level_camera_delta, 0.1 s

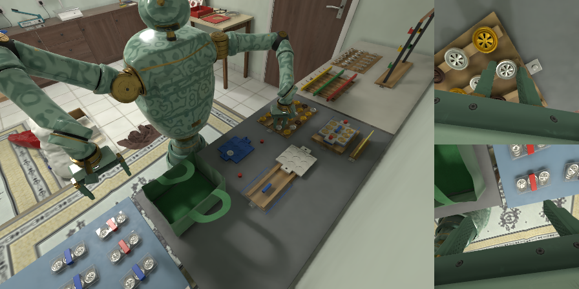R -367 525 343, 0 100 0, -73 0 -68, 110. L 285 719 792, -1 100 0, -100 -1 3, 33. Base. Camera 741, -4 73 68, 100 6 0

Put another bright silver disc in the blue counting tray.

R500500500 L500500500500500499496
